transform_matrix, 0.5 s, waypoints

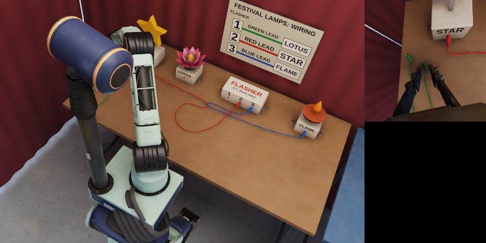R 516 466 52, 34 22 -91, 28 -95 -12, 27. Base. Camera -525 -355 1273, 57 26 -78, 49 -87 7
matrix: 0.897 0.282 0.342 0.516 0.216 -0.952 0.217 0.466 0.386 -0.121 -0.914 0.052; gripper: 0.027
base: 0.000 0.000 0.000

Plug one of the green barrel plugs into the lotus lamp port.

matrix: 0.895 0.288 0.342 0.526 0.221 -0.950 0.221 0.472 0.388 -0.122 -0.913 0.024
